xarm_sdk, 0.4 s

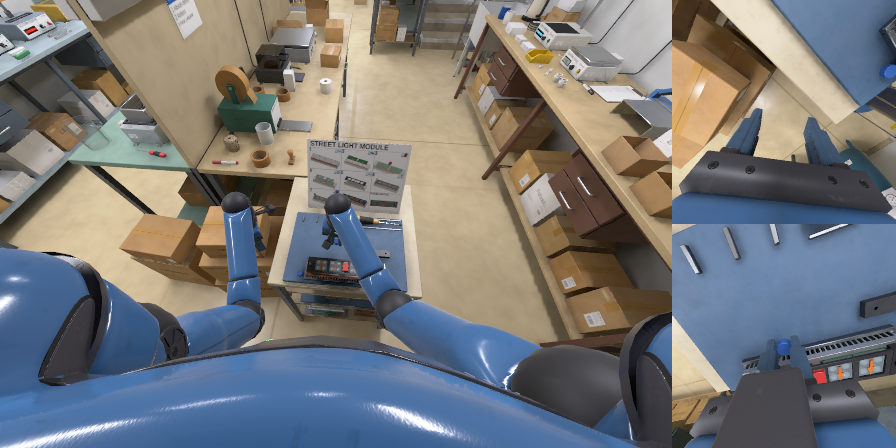R 497 42 95, 1 1 -100, -10 -100 -1, 20. L 469 334 97, 0 0 -100, -84 -54 0, 60. Base. Camera 99 7 845, 53 5 -84, 9 -100 0
right.set_servo_cartesian([497.2, 41.7, 95.0, -179.4, -0.6, -5.7])
right.set_gripper_position(179)
left.set_servo_cartesian([469.0, 334.4, 97.1, 179.8, 0.0, -57.1])
left.set_gripper_position(539)
base.move(0.0, 0.0, 0.0)

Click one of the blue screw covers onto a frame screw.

right.set_servo_cartesian([440.0, -64.5, 96.9, -179.8, 0.0, -14.8])
right.set_gripper_position(84)
left.set_servo_cartesian([469.0, 334.1, 97.2, 179.8, 0.0, -57.1])
base.move(-0.1, 0.0, 0.0)
